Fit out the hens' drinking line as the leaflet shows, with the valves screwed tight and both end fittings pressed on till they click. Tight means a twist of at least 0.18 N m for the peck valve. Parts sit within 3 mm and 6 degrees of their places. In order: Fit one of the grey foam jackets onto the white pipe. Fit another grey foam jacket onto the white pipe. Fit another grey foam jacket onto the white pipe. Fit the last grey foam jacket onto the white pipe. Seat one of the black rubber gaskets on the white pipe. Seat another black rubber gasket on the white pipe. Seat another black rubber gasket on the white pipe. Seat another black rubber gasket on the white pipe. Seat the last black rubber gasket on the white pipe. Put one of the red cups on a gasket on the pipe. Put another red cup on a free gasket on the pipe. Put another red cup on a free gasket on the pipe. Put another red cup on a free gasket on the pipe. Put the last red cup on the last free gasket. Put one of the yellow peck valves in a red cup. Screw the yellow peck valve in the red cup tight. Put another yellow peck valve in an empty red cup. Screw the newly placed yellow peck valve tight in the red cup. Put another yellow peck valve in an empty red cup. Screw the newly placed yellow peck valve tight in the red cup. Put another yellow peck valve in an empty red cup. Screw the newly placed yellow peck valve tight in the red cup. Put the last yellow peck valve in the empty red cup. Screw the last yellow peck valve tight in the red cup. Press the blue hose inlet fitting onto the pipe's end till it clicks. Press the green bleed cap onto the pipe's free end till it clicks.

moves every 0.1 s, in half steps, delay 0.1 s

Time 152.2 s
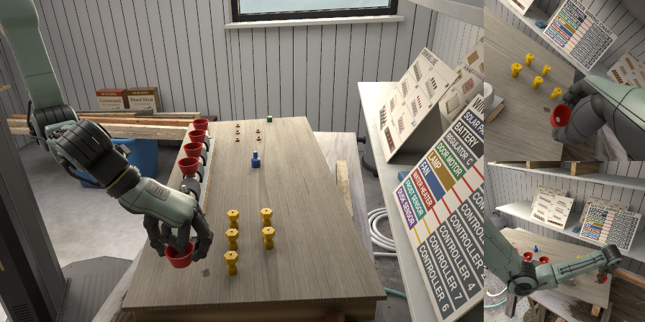C526 R467613394500600500599500488047t520521649i531586650m508588650r487552567e388572461

R492454572500494500500
R491460592500494500500
R489470603500492502500
R489476605500492502500
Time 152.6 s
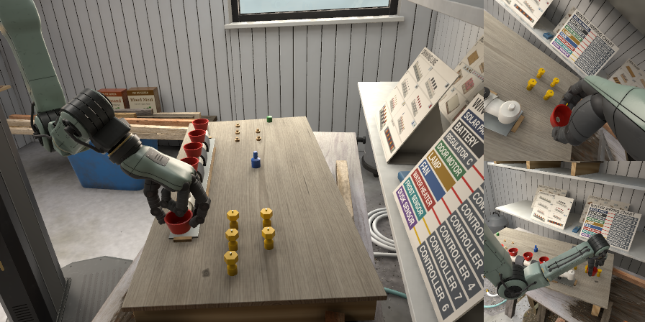C526 R465603411501600499600499491047t520521649i531586650m508588650r487552567e384576470

R489478605502492502500
R490480607502492502500
R490486607502492500500t499511498
R489492603502492500500
